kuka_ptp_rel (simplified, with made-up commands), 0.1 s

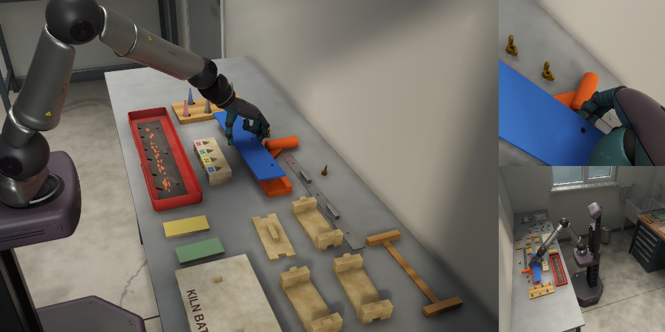R joints 20 30 38 101 -61 29 54, 604 67 907, 0 -7 -100, 100 1 0, 66, tips 15 6 125, 24 87 126, 6 87 125, -10 43 56, -22 42 51. Torso joints 591. Base. Camera 250 -1001 1578, 27 78 -56, 95 -32 1

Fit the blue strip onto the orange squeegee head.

PTP_REL {A1 -0.40, A2 -0.12, A3 -0.53, A4 0.25, A5 -0.58, A6 -0.38, A7 0.86}
GRIP(50.9)
